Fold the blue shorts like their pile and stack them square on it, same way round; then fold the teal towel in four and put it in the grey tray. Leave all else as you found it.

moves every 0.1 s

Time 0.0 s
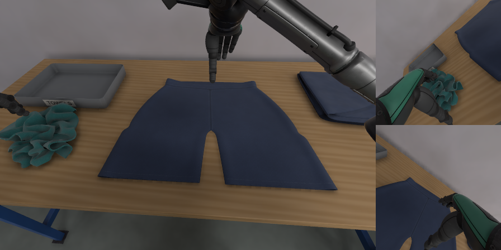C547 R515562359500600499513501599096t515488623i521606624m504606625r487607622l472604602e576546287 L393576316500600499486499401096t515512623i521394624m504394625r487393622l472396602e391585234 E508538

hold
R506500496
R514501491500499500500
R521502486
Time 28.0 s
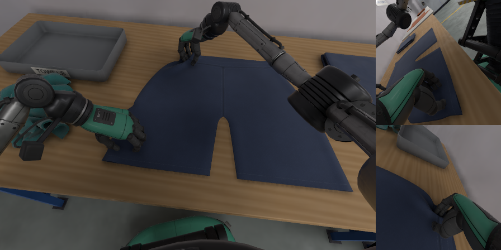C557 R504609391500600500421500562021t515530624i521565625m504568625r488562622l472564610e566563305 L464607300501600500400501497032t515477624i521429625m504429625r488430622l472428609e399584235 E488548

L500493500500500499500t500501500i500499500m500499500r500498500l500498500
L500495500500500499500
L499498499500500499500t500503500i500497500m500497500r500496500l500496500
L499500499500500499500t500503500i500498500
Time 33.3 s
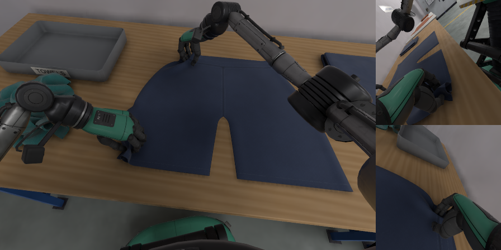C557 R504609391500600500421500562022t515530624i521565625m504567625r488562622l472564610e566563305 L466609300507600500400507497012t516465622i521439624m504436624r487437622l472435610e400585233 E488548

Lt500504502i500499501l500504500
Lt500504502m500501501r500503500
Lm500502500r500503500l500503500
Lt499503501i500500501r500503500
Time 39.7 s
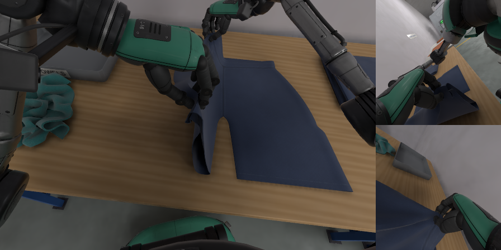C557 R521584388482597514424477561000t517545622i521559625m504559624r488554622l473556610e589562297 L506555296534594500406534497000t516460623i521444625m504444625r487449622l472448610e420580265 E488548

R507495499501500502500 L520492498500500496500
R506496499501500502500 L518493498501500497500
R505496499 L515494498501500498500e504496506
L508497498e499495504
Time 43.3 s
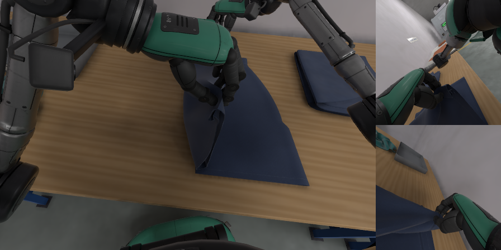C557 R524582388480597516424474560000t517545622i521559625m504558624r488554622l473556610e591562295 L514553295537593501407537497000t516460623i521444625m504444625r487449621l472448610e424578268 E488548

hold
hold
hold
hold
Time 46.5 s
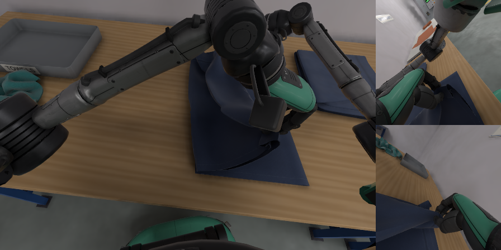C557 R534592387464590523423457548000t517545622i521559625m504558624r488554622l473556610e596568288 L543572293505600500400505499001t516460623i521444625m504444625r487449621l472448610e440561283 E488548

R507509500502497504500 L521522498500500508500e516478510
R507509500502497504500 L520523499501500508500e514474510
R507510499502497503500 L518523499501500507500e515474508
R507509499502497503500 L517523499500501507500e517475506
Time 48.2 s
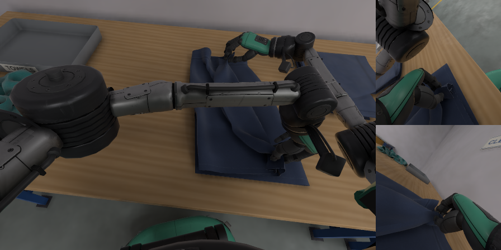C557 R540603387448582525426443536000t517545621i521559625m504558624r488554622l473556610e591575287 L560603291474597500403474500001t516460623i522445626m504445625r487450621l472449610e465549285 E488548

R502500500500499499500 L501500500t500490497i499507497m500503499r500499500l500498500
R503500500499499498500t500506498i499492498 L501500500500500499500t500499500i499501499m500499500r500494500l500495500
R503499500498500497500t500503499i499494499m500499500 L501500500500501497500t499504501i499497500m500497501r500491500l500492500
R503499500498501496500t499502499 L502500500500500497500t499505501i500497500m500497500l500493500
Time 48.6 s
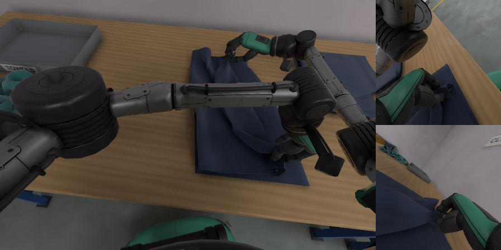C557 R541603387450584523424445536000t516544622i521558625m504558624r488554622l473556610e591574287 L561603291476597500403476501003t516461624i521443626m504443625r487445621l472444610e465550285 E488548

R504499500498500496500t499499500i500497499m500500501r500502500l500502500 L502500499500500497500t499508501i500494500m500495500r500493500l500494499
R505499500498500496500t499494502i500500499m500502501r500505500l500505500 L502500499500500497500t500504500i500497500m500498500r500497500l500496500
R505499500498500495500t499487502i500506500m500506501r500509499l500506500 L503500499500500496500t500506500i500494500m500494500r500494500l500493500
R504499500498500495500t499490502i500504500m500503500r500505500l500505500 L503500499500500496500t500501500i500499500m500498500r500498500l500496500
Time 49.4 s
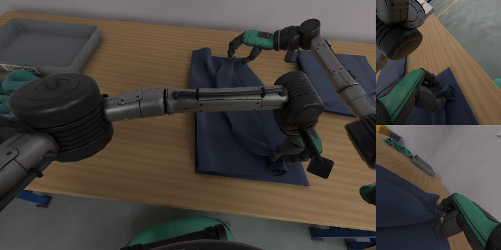C557 R546603387463591518418459539022t515528624i521565625m504565625r488566621l473567610e593570289 L563603291486599500401486501024t515472624i521434626m504434625r487433621l472431609e462552285 E488548

R504499500498500496500t500494500i500507500m500507500r500507500l500507500 L502501500500500497500t500507500i500494500m500494500r500494500l500493500
R503500500498500496500t500498500i500502500m500502500r500502500l500502500 L502501500500500498500t500502500i500499500m500499500r500499500l500499500
R503499500498500497500t500493500i500507500m500507500r500507500l500507500 L501500500500500498500t500507500i500493500m500493500r500493500l500494500
R503499500498500497500t500494500i500505500m500505500 L501500500500500498500
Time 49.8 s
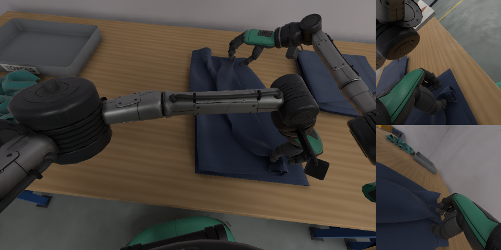C557 R548603387467593515416464540032t515524624i521571625m504570625r488571622l472573610e593568290 L564604291490599500401490501033t515477624i521429626m504429625r487429621l472427609e461554285 E488548

Lm500496500
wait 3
L500499499
hold
R499499500 L500500500500500499500
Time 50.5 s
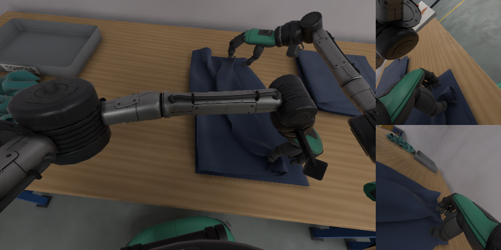C557 R548603387469594514415466540041t515519624i521575625m504575625r488575622l472577610e593567291 L564604291491600500400491501042t515482624i521425626m504425625r487424621l472423609e461554285 E488548

R496498500499499498500 L499500500500500498500
R493498500498499495500 L496499499500500496500
R490497501498498493500 L495499499500500494500
R488496501497498492500 L494499500500500493500
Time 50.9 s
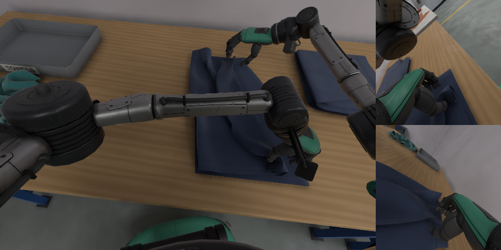C557 R546603387473596512413471540041t515519624i521575625m504575625r488575622l472577610e592566292 L564604291495600500400495501042t515482624i521425626m504425625r487424621l472423609e457556285 E488548

R487495502496498492500 L493499500500500493500
R487496501496497491500 L493499499500500493500
R487497501497497491500 L493500499500500493500
R488497501497498492500 L494499499500500493500
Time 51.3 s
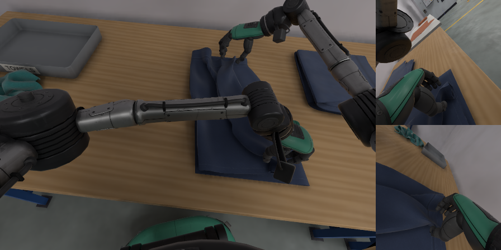C557 R541602387486599506408484537041t515519624i521575625m504575625r488575622l472577610e587562297 L561603290506600500400506500042t515482624i521425626m504425625r487424621l472423609e449559284 E488548

R490496501497498493500 L494499499500500494500
R491497500497498494500 L495500499500500496500
R495500500498499495500 L497501499500500497500
R497504500499500496500 L498502500500500497500
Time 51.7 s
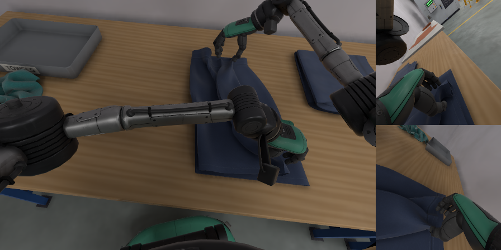C557 R537601387495600501406495535041t515519624i521575625m504575625r488575622l472577610e583559301 L559603290514599500401514500042t515482624i521425626m504425625r487424621l472423609e445562283 E488548

R498506501499500496500 L498502499500501496500
R497507501498500495500 L498502499500501496500
R497507501498500494500 L497503499500500496500
R497508500498500494500 L497503499500500496500
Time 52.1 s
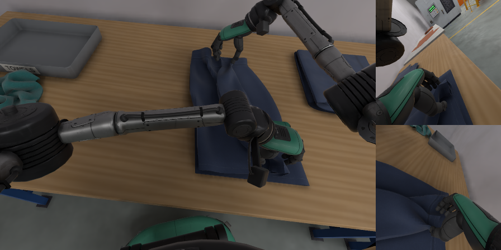C557 R536604388504600499406504535042t515519624i521575625m504575625r488575622l472577610e580558303 L559604290520598500402520501042t515482624i521425626m504425625r487424621l472423609e441564282 E488548

R498507500498500495500 L498503499500500497500
R497505500498500496500 L499502499500500497500
hold
R499500500500500499500
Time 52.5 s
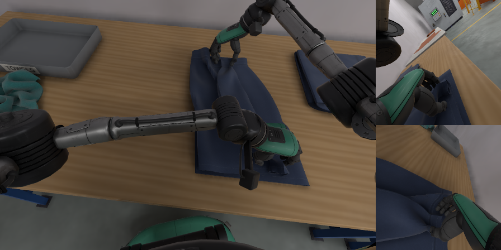C557 R536606388510599496407510535042t515519624i521575625m504575625r488575622l472577610e577558304 L558605290524597500403524501042t515482624i521425626m504425625r487424621l472423609e439566280 E488548

R500499500
hold
hold
B500499500
B499498500
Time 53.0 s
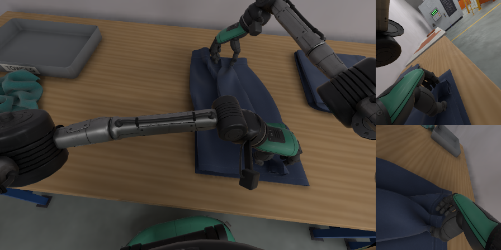C557 R536606388510599496407511535042t515519624i521575625m504575625r488575622l472577610e577558304 L558605290524597500403524501042t515482624i521425626m504425625r487424621l472423609e439566281 E488548

B499496500
B499495500
B498494500
B497493500
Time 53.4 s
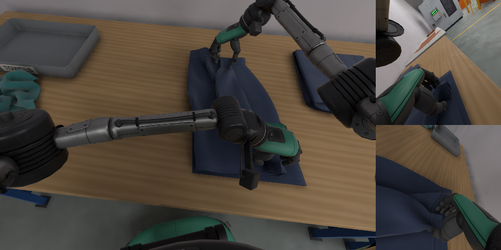C557 R536606388510599496407511535042t515519624i521575625m504575625r488575622l472577610e577558304 L558605290524597500403524501042t515482624i521425626m504425625r487424621l472423609e439566280 E488548

B497492500
B497491500
B497490500
B497490500
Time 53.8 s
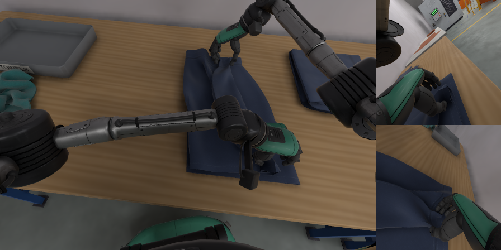C557 R536606388510599496407511535042t515519624i521575625m504575625r488575622l472577610e577558304 L558605290524597500403524501042t515482624i521425626m504425625r487424621l472423609e439566281 E488548

B497490500
B497490500
B498491500
B498491500
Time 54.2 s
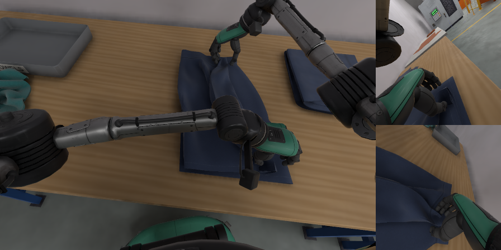C557 R536606388510599496407511535042t515519624i521575625m504575625r488575622l472577610e578558304 L558605290524597500403524501042t515482625i521425626m504425625r487424621l472423609e440566281 E488548

B497492500
Lt501499500 B497493500
B498495499
B499496500
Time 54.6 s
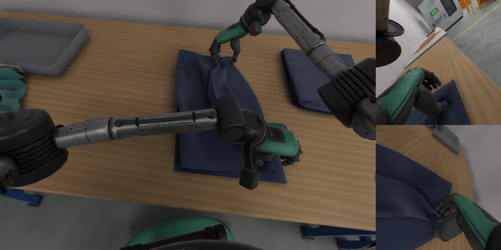C557 R536606388510599496407510535042t515519624i521575625m504575625r488575622l472577610e577558304 L558605290524597500403524501042t515482625i521425626m504425625r487424621l472423609e439566281 E488548

B500497500
Lt500499500
hold
B499499500
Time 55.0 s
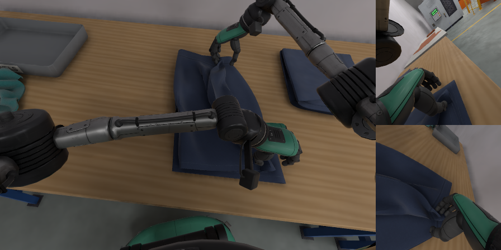C557 R536606388510599496407511535042t515519624i521575625m504575625r488575622l472577610e577558304 L558605290524597500403524501042t516482625i521425626m504425625r487424621l472423609e439566280 E488548

hold
B500499500
B500498500
Rm501500500 Lt499499499 B499498500
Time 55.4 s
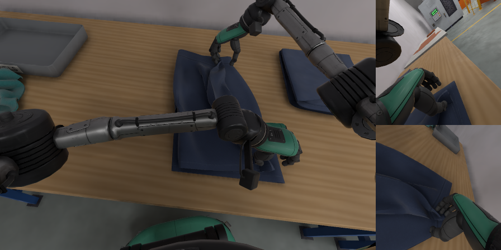C557 R536606388510599496407510535042t515519624i521575625m504575625r488575622l472577610e577558304 L558605290524597500403524501042t515482625i521425626m504425625r487424621l472423609e439566281 E488548

B499498500
B499497500
B499496500
Lt500499500 B499496500
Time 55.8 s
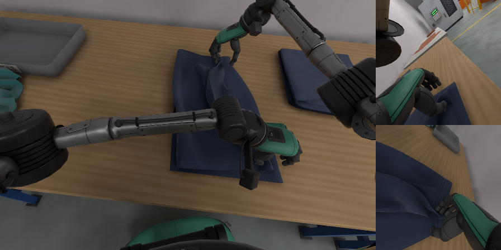C557 R536606388510599496407511535042t515518624i521575625m505575625r488575622l472577610e578558304 L558605290524597500403524501041t515481624i521425626m504425625r487424621l472423609e440566281 E488548

B499496500
R500500500m499500500 Lt500500501 B499496500
B498496500
B498495500
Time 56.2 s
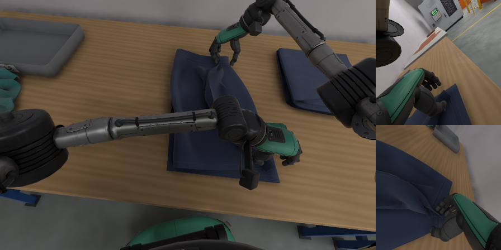C557 R536606388510599496407511535042t515518624i521575625m504575625r488575622l472577610e577558304 L558605290524597500403524501041t515481624i521425626m504425625r487424621l472423609e439566280 E488548

B499495500
Ri501500500 B499495500
B498495500
Lt501500500 B498495500
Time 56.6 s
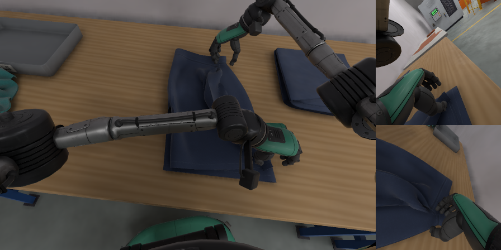C557 R536606388510599496407511535042t515518624i521575625m504575625r488575622l472577610e577558304 L558605290524597500403524501042t515482625i521425626m504425625r487424621l472423609e439566280 E488548

B499495500
B499495500
Ri499499500 B498495500
Lt500499499 B498495500
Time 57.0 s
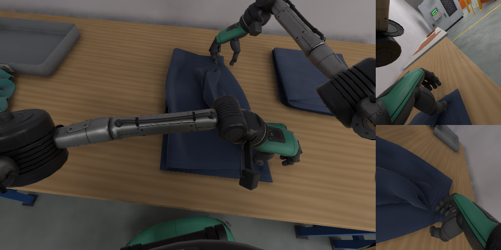C557 R536606388510599496407511535042t515518624i522575625m504575625r488575622l472577610e577558304 L558605290524597500403524501042t515482625i521425626m504425625r487424621l472423609e439566280 E488548

B498495500
B499495500
B499495500
B499495500
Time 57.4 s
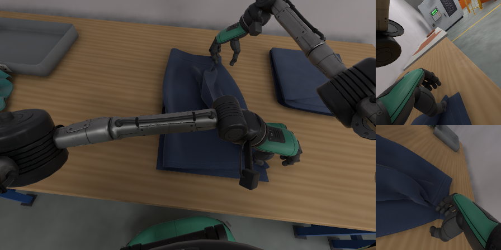C557 R536606388510599496407511535042t515518624i521575625m504575625r488575622l472577610e577558304 L558605290524597500403524501041t515481624i521425626m504425625r487424621l472423609e439566281 E488548

B498496500
B499496500
Lt501500501 B499497500
Lt500500501 B499497500
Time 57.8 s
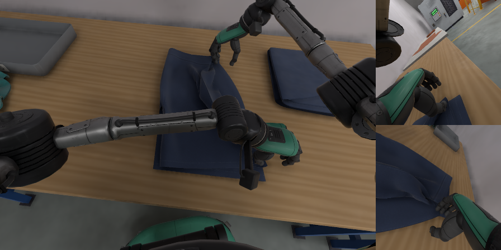C557 R536606388510599496407511535042t515518624i521575625m504575625r488575622l472577610e577558304 L558605290524597500403524501041t515481624i521425626m504425625r487424621l472423609e439566281 E488548

B499497500
B499497500
hold
B500499500
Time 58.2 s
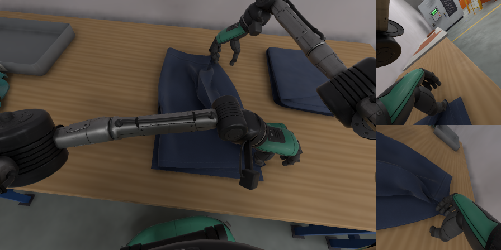C557 R536606388510599496407510535042t515518624i521575625m504575625r488575622l472577610e577558304 L558605290524597500403524501042t515481625i521425626m504425625r487424621l472423609e439566281 E488548

B500499500
hold
B500499500
B499495500
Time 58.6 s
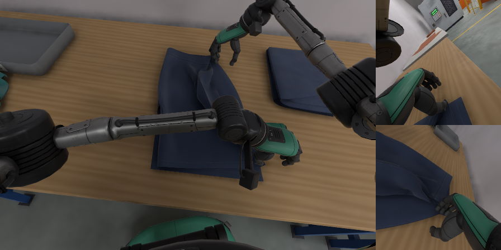C557 R536606388510599496407511535042t515518624i521575625m504575625r488575622l472577610e577558304 L558605290524597500403524501042t515481625i521425626m504425625r487424621l472423609e439566281 E488548

B497490500
B496488500
B497492500
hold
